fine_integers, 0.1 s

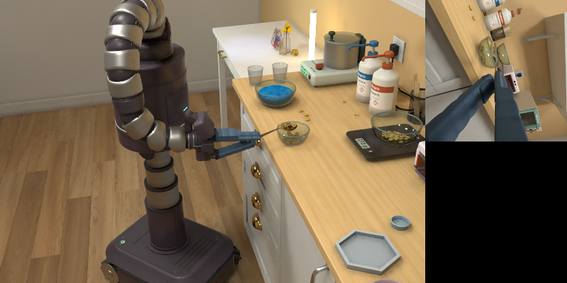R 543 -127 51, 75 66 -8, 17 -6 98, 3. Camera 1255 -1300 831, -52 69 -50, 82 57 -5
54350,-12722,5059,9785,17750,17516,334

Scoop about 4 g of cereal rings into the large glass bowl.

54868,-12931,5612,9223,16917,17839,0
